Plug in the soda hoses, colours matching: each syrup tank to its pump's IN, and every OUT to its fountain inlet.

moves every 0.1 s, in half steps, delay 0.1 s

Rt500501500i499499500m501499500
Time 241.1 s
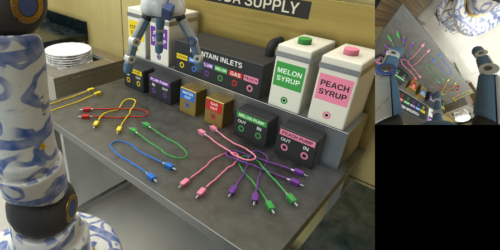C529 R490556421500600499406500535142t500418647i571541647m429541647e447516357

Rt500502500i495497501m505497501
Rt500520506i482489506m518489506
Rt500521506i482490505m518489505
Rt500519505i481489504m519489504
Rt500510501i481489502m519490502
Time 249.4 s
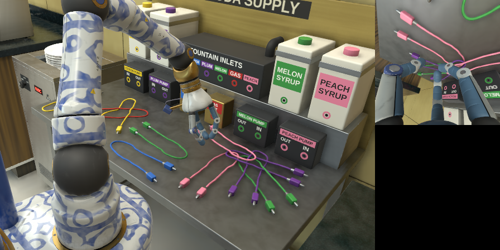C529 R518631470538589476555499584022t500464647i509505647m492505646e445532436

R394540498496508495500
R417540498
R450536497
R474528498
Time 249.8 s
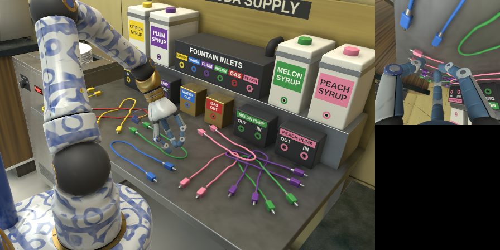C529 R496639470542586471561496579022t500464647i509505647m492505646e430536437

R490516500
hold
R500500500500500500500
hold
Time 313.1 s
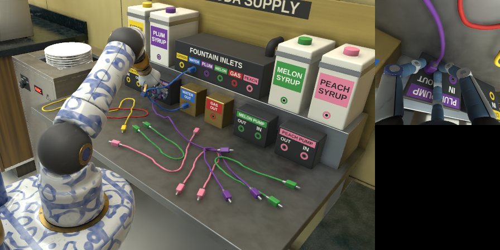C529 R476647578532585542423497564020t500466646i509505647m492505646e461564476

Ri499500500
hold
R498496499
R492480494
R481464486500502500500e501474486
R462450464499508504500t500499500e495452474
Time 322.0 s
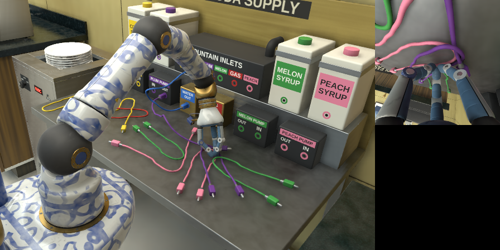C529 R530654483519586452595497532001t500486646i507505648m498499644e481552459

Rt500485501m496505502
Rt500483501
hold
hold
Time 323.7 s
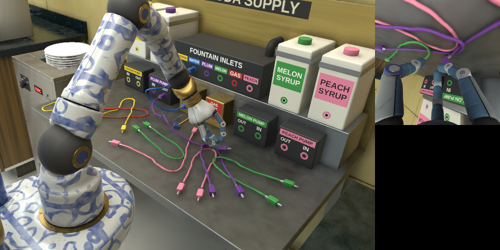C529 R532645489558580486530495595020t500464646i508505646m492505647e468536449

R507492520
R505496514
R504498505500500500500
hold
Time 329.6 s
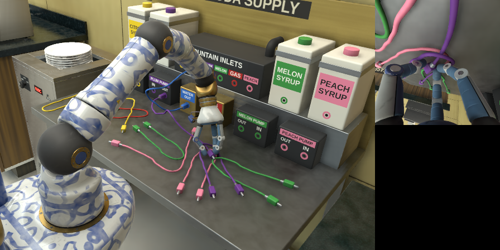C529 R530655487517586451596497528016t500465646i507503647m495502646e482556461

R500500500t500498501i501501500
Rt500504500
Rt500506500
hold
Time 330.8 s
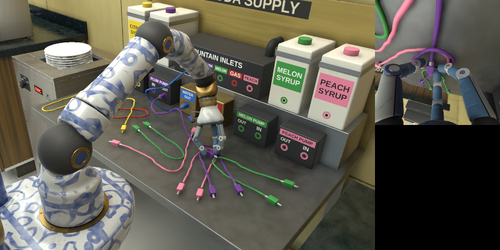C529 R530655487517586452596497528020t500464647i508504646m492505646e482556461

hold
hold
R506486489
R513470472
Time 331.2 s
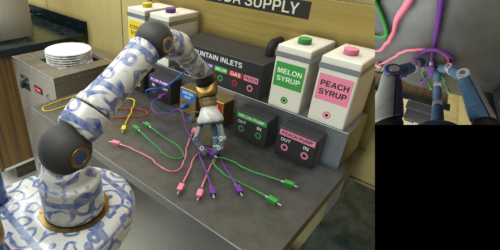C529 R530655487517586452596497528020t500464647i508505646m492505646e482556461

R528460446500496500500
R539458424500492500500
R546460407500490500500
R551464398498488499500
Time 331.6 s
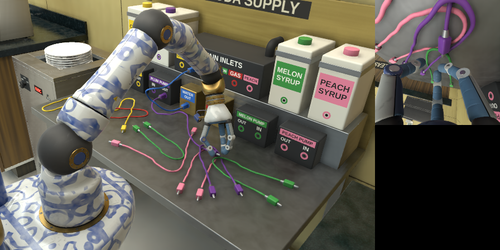C529 R536647474519586453595497532021t500464647i508505646m492505646e482548453

R553472395498490499500e509460437
R553478395498494499500
R548488406
R539498424500498500500
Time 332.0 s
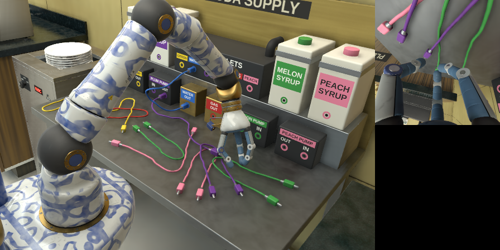C529 R547641451522586454593496537021t500464647i508505646m492505646e483539440

R526508452
R513514475
R506510489
hold
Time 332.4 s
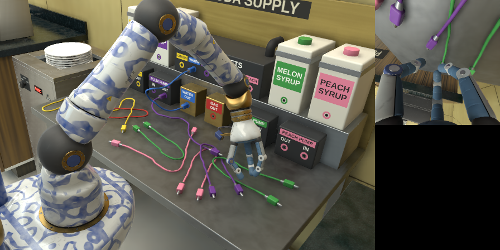C529 R552643442522586454592497538021t500464647i508505646m492505646e485538436

hold
hold
R492508504499504502500
R484518505497508500500
R478530506498512499500
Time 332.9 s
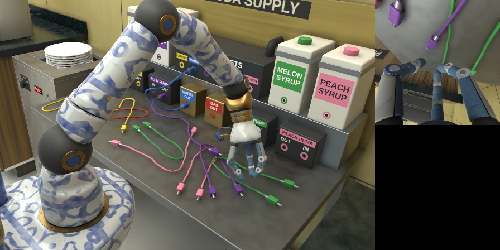C529 R551644442521586453593497537021t500464647i508505646m492505646e486538436

R476538505498516499500
R484540505500512500500
R490538503499508502500
R497528500
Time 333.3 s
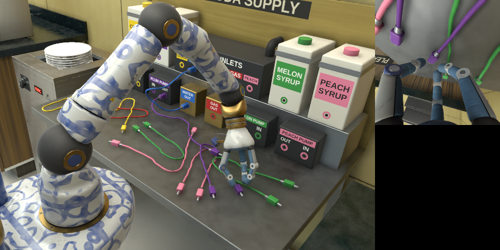C529 R547651443517585450596497528021t500464647i508505646m492505646e487542440

R500518500
R500508500
hold
hold
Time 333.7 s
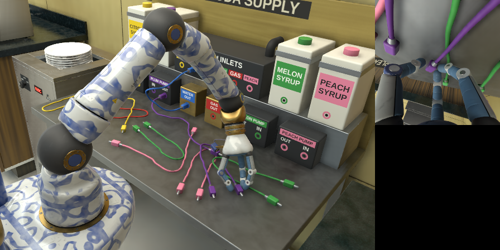C529 R547655443516585450596497526021t500464647i508505646m492505646e489544442

R500504500t500503500i499498500m502499500
R499508502t500505500i497497500m504498500
hold
R500504500t500505500i498497501m505497500
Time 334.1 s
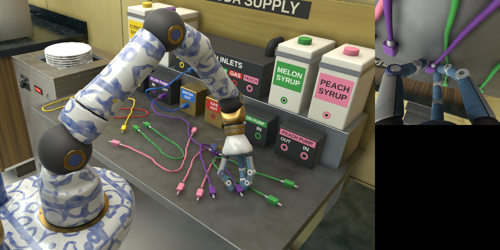C529 R547656444516585450596497526016t500467646i505504646m492504647e489545442

Rt500505500i497497500m506497499
R501502498t500505500i496497500m507497499
R504490501t500501500i498498499m505499498
R512476504500498500500t500512496i485491490m519491488
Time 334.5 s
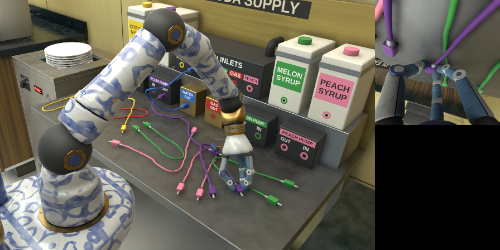C529 R547656444516585450596497526012t500471647i505503648m492503649e489545442

R527468510502484501500t500523490i472484477m531484475
R542470517503468502500
R551480518503454500500
R552492521503446500500
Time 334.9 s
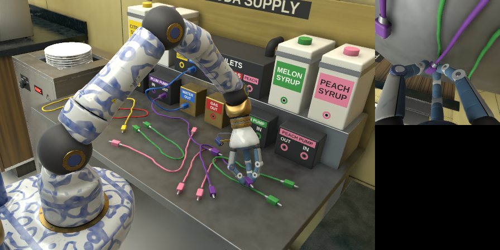C529 R554650447523586454591498541009t500473646i504501647m494502648e489543440

R550506520501446498500t500522490i472485476m531484475
R547518517500454497500t500524489i469483473m533482471
R532526514498472499500t500527486i467482468m536481466
R518528509t500528485i466481466m537480464
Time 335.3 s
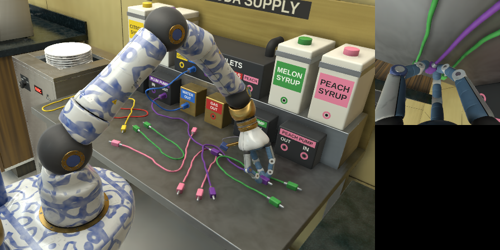C529 R565652451538586465571497571008t500474646i504501647m494501648e490543438

R508520503t500526487i468482470m535482468
Rt500520492i474486479m529485477
R500500500501500498500
hold
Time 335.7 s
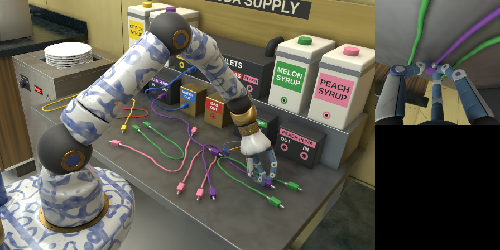C529 R566655452538586466569498572008t500474646i504502647m494502648e492546440

Rt500520491
Rt500501498i489495491m514494490
Rt500484499i505503499m496504499
Ri504504500
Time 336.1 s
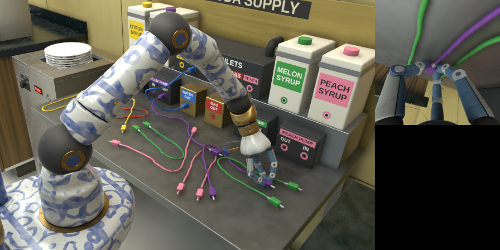C529 R566655452539586466569497572010t500471646i505501647m494501648e492546440

Rt500483499m498504500
Rt500497501
Rt500505501
Rt500508502
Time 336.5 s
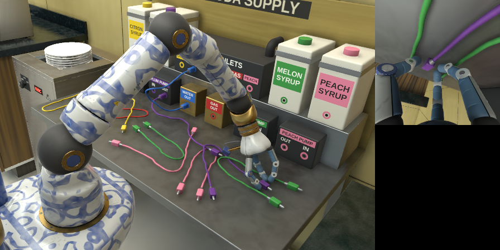C529 R566655452539586466569497572026t500456646i508505647m491505647e492546440

Rt500506501
hold
hold
hold
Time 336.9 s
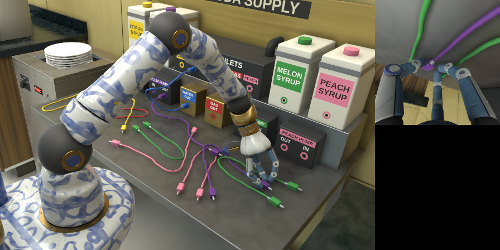C529 R566655452539586466569497572021t500464647i508505647m492505647e492546440

R507484500
R519468502500496500500
R535460503500480500500
R546460505500466500500
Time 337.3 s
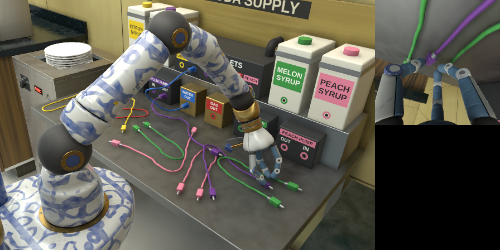C529 R569651452540586467567497574021t500464647i508505647m492505647e492545439

R555464506500468500500
R555470506500478500500
R544486505501488498500
R528498503
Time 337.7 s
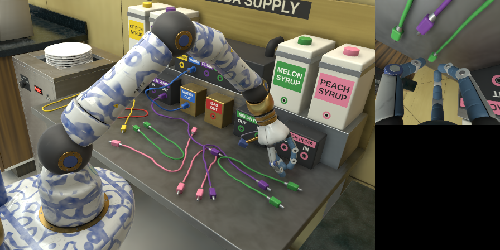C529 R580644454545586476551497586021t500464647i508505647m492505647e495544433

hold
R504500501
hold
hold
R503512492498504499500e510508497
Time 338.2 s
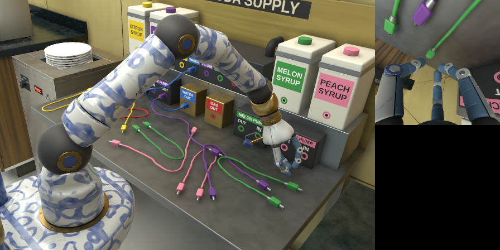C529 R583645454546586477550497586021t500464647i508505647m492505647e496546433

R509524484498508499500e516518502
R512540484498512499500
R510548487498512499500
R506540492
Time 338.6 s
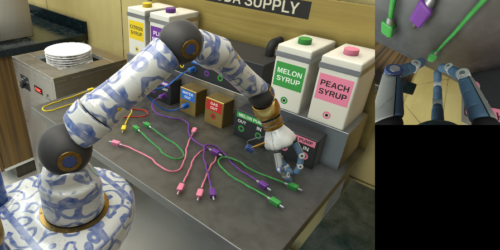C529 R584650451545585473555497584021t500464647i508505647m492505647e499549434

R502526497
hold
hold
R500500500
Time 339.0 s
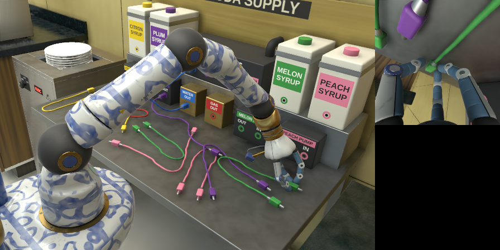C529 R585656451544585472557498582021t500464647i508505647m492505647e501553436

hold
Rt500504500i497498500m503498500
R497500500t500506500i495497500m505497500
R494502501t500506500
Rt500506500m504498499
R497500500t500506500
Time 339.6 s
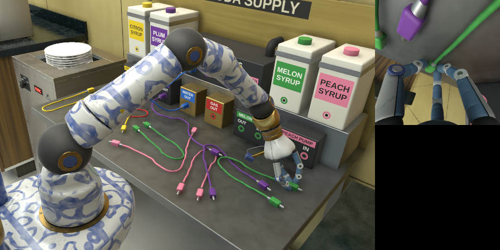C529 R585656451544585472557497582014t500469647i506503648m493503648e501553436

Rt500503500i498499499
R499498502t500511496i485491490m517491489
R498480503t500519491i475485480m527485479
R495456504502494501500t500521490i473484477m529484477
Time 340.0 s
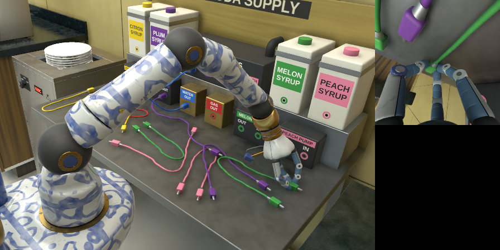C529 R584656451544585472557498582011t500472647i505503648m493503648e501553436

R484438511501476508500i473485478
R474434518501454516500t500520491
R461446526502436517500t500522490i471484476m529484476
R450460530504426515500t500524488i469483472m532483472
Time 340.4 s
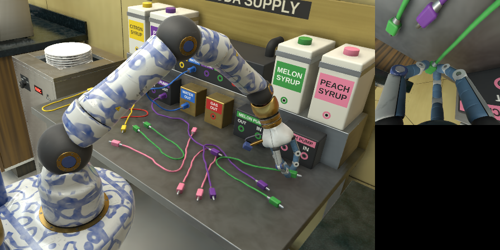C529 R581645454544588480542500591008t500474646i505502647m495502647e497544429

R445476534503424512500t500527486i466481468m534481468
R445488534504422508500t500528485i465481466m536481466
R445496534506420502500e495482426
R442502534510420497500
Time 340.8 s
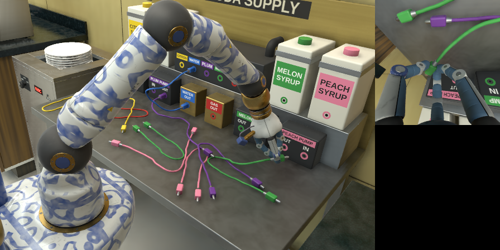C529 R570639461540592506488499599008t500474646i504502647m495502647e492536416

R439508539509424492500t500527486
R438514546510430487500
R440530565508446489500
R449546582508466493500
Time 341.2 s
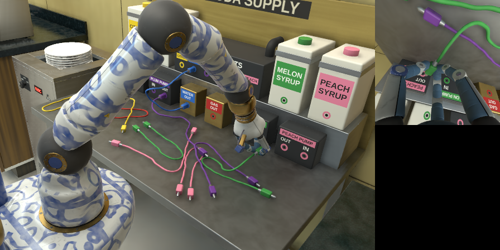C529 R557640471535588532437497577008t500475646i504502647m495502647e492534404

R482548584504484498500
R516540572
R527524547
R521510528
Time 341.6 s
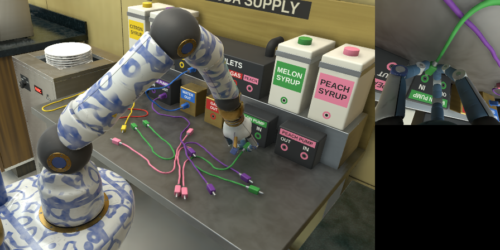C529 R553649488531586540425497566008t500475646i504502647m495502647e497540414

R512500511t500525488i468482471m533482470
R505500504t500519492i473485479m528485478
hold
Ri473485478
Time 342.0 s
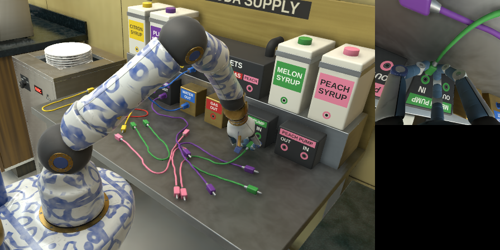C529 R555651491531586540425496566008t500474646i504502647m495502647e500543416

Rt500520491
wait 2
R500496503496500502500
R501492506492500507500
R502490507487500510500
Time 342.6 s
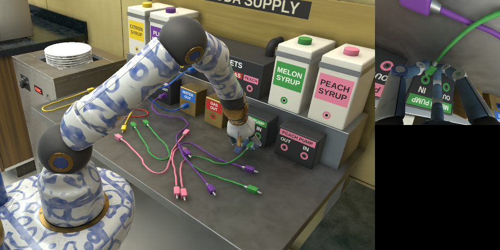C529 R555651492531587539425497566008t500474646i505502647m495502648e500543416

R502488507485500514500
R500490510482498517500
R501490508482498517500
R503492510485498514500
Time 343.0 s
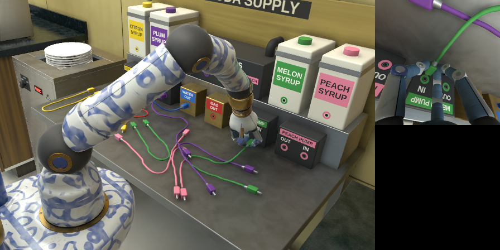C529 R556649493522593529425497566008t500474646i505502647m495502648e504548416

R504492511487498510500
R508496513492500507500
R511498516
R512500514
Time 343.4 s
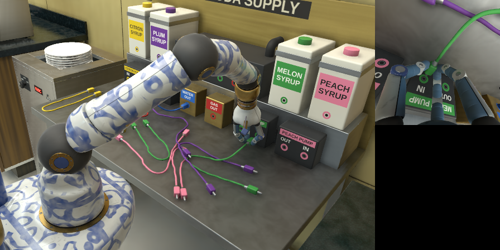C529 R557647495514597521425497566008t500474646i505502647m495502648e507553420

R512500514
R512498514
R510500513
R510500513
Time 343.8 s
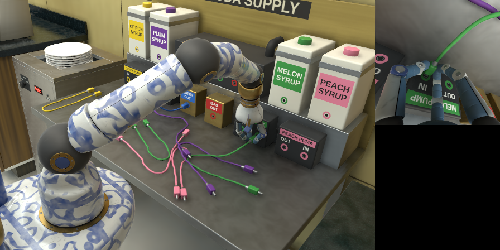C529 R559647498514597521425497566008t500474646i505502647m495502648e508556423

R510500513
R512498517t500521491i471484476m529484476
R516500519t500524489i468483472m532482472
R515500521t500527487i465481468m533481468
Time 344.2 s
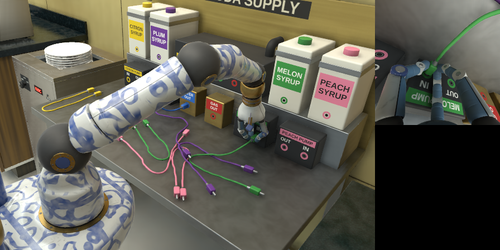C529 R561647500513597520425497566008t500474646i506502648m496502647e509558425

R516500522t500528485i463481465m534480465
hold
hold
R510500510m532481466
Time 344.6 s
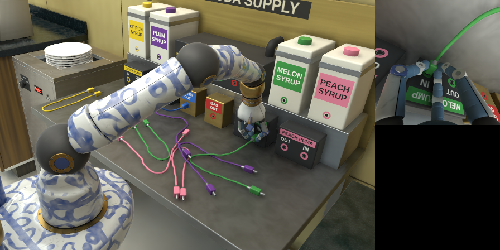C529 R561647501515597521425497566008t500474646i507501648m498502647e509558426

R505500504
R503500502
hold
R504500505
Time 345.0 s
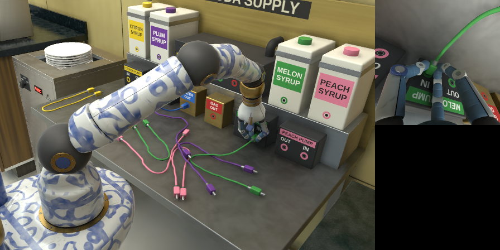C529 R561647501515597521425497566008t500474646i507501648m497502647e508557425

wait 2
R506500509499500502500t500527486
R506500512
R511500518
R516500522
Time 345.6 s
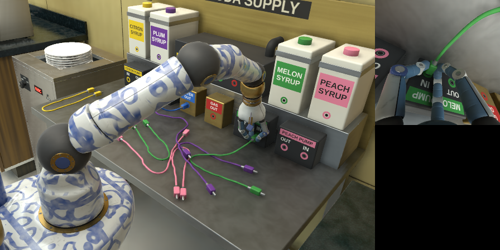C529 R561647501515597521425497566008t500474646i507501648m498502647e509558426

R517500525
R517502528
R517502528
R517502525
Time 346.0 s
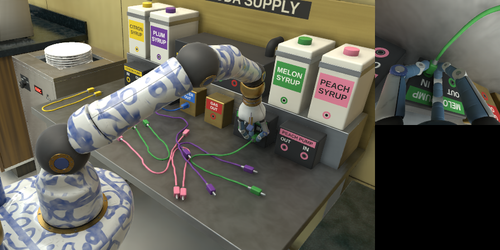C529 R562647501515597521425498566008t500474646i508500648m499502647e509559426

R511500516
R505500506
R505500506
Rt500528486
